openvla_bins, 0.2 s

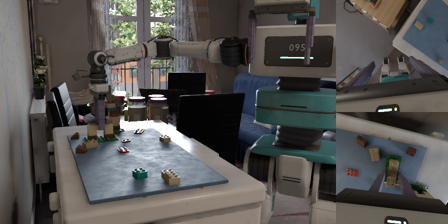R -265 52 1333, 1 98 18, -40 -16 90, 46. L 292 -139 900, 0 98 19, -88 -9 46, 128. Base. Camera 371, 0 -98 -19

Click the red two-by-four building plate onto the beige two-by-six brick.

130 107 126 128 123 127 91 128 128 128 128 128 128 255 128 128 128
